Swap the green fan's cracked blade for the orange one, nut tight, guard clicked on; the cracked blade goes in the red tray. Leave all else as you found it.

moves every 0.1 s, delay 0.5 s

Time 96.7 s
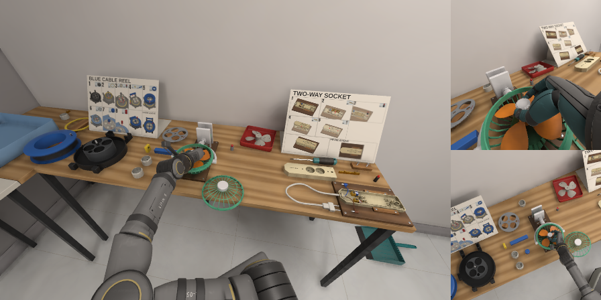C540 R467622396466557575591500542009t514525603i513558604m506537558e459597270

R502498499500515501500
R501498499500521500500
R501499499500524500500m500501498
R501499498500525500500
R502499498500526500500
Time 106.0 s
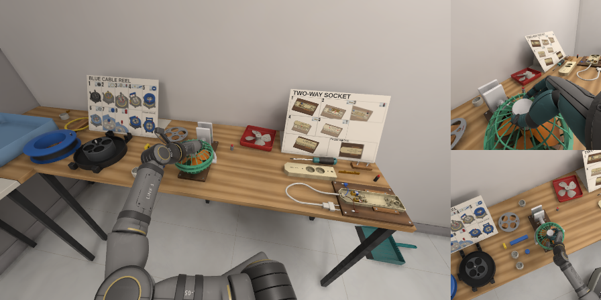C540 R468612396482557580598500522023t512513605i512559605m505538553e457602274

R501513501
R500515501
R500515501
hold
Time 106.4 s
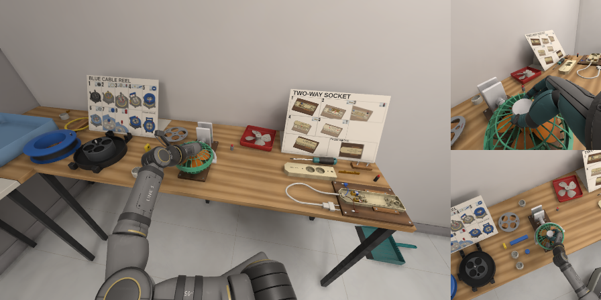C540 R468615396482557580597500522023t512513605i512559605m505538553e457604274

hold
hold
R500514503e499506502
R500515503
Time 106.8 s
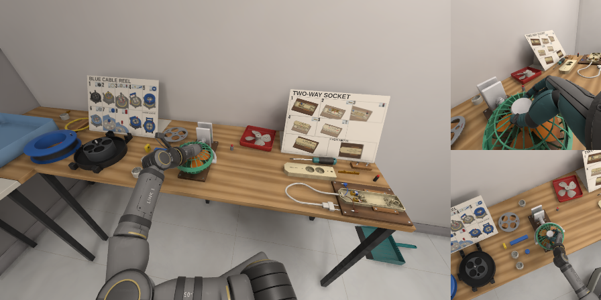C540 R468616396482556581597499523023t515513605i514559605m505538553e457605274

hold
hold
hold
R499516503
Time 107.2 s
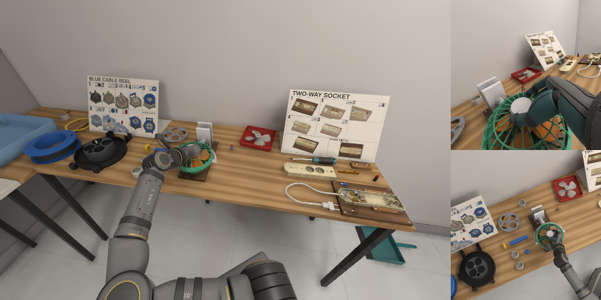C540 R468616396482556581597499523023t516512605i514559605m505538553e456606274

R499518503
hold
Rt499526494
hold
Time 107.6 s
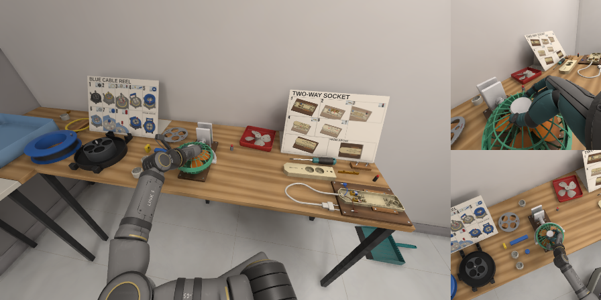C540 R468616396482555581597498523023t516512605i515559605m505538553e456607274

hold
R499518503
R499519503
hold
hold
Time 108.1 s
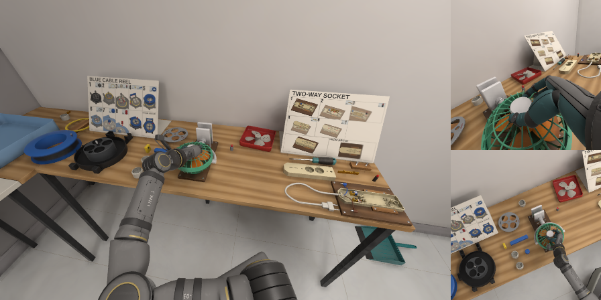C540 R468617396482555582597498523023t517512605i515559605m505538553e456607274

R499513504
R500508504
R500503504
R500498503
R501494503
R502492503
R502493502
hold
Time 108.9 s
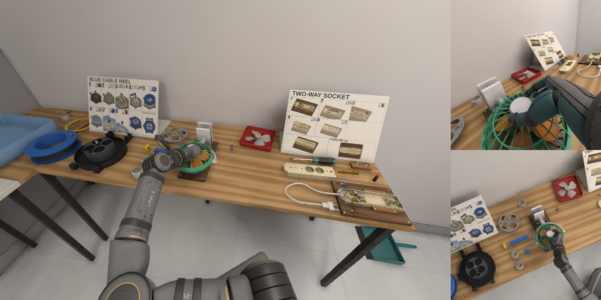C540 R468616396482556581597498522023t517512605i515558605m505538553e456607274

hold
hold
hold
hold
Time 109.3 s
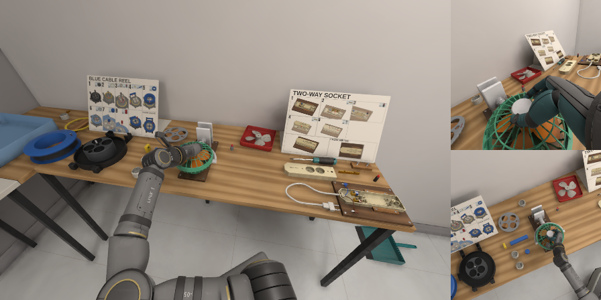C540 R468615396482557580597500522023t514513605i512559605m505538553e457604274

hold
hold
R502500501
hold
hold
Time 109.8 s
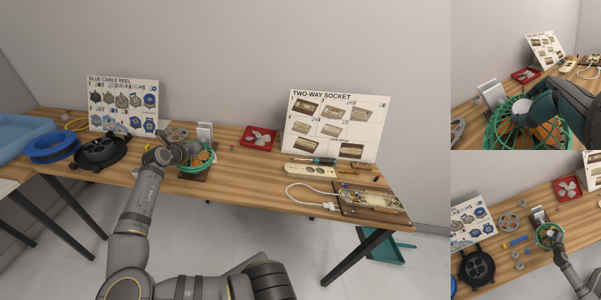C540 R468614396482557580598500522023t514513605i512559605m505538553e457604274

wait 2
R500503501
R500505502
R500508502
R501509502
R501509501
R501510501
R501512501
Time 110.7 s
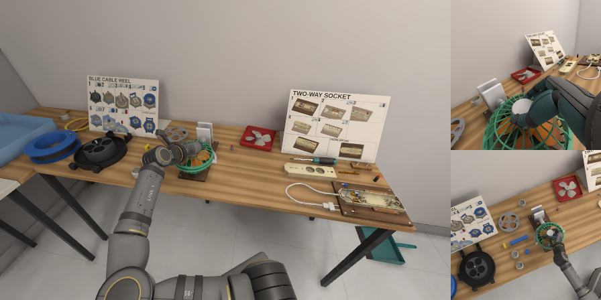C540 R468614396482557580598500522023t514513605i512559605m505538553e457604274

R501514501
hold
hold
R500512502
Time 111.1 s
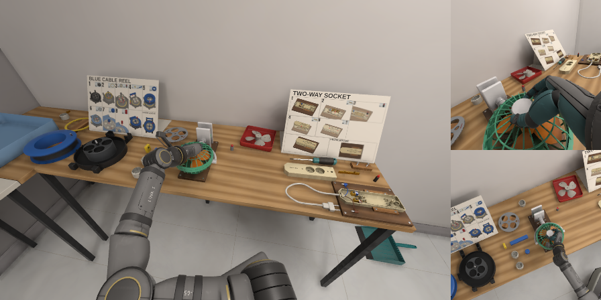C540 R468616396482557580597500522023t514513605i512559605m505538553e457605275

hold
hold
R500514503
R500515503
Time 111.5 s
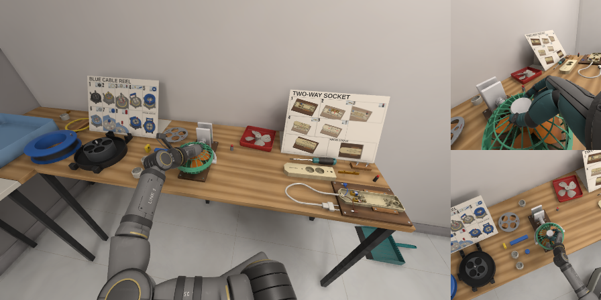C540 R468617397482556581597499523023t516512605i514558605m505538553e456606275

hold
R500515502
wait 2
R500509503
R500504503
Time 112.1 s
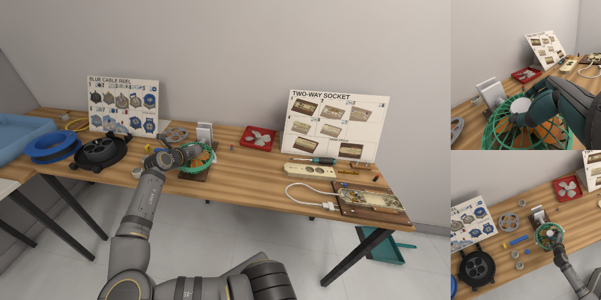C540 R468617397482556581597499523023t517512605i514558605m505538553e456607275

R500499503
R500496502
R501496502
R501497501
hold
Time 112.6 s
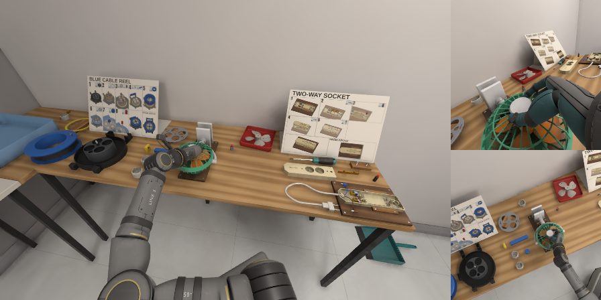C540 R468617397482556581597499522023t517512605i515558605m505538553e456606275

hold
Rt502520496i503482495
R501500500t501507499i501494499
Rt500499500i500501500
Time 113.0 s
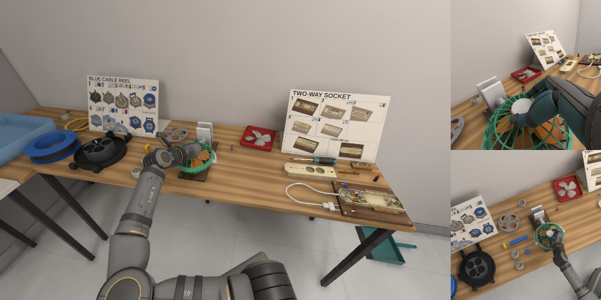C540 R468616396482557580597499522023t514512605i512559605m505538553e457605275

Rt500499500i500501500
Rt500499500i500502500
R501497501t500498500i500502500
R501489500t500495500i500507500m500500501
R502478498t500491499i500512500m500499505
R503470490t500491500i501513500m500498506
R505466481t500496500m500499506
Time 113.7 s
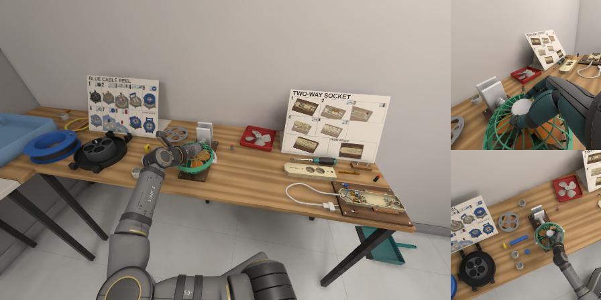C540 R468616396482557580598500522027t513510605i512561605m505538553e457605275

R508465470m500500505
R510465462i500502500
R510469462m500500503
R508475466
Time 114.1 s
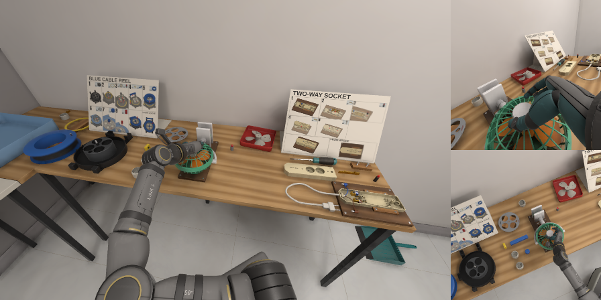C540 R469611396482557580598500522039t513503604i512572605m505537557e457602274

R506484478m500500501
hold
hold
R501499500
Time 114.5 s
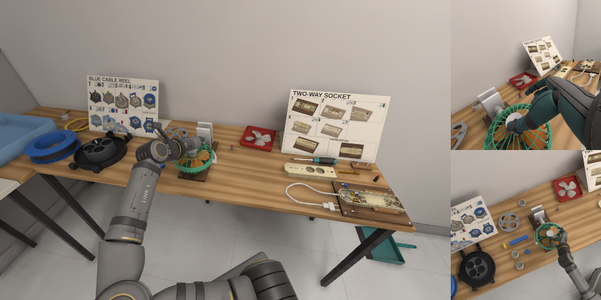C540 R471600385482557580597500522042t513502605i513576605m505537562e459598266

hold
hold
hold
hold
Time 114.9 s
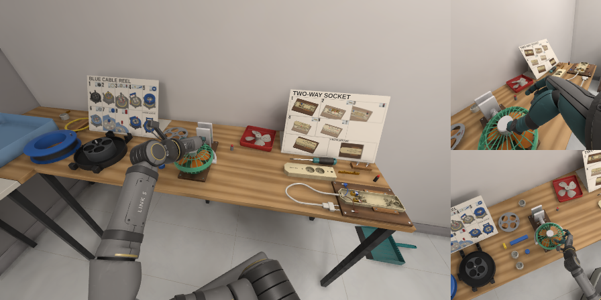C540 R472596379482557580597500522042t513502605i513577605m505536563e461597261

hold
hold
hold
hold
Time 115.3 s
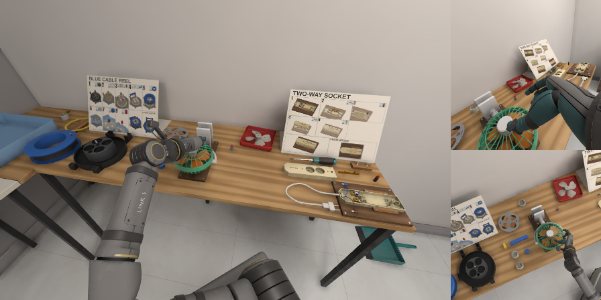C540 R472595379482557580598500522042t513502605i513577605m505536563e461597261

hold
hold
hold
hold
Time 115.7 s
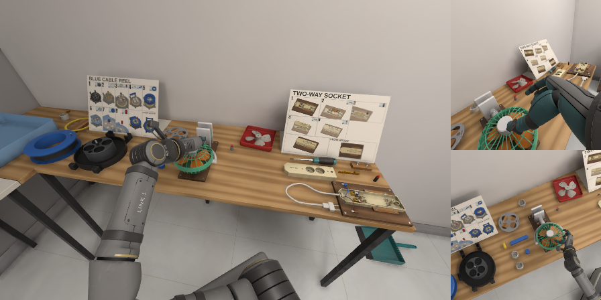C540 R472595379482557580598500522042t513502605i513577605m505536563e461597261

done
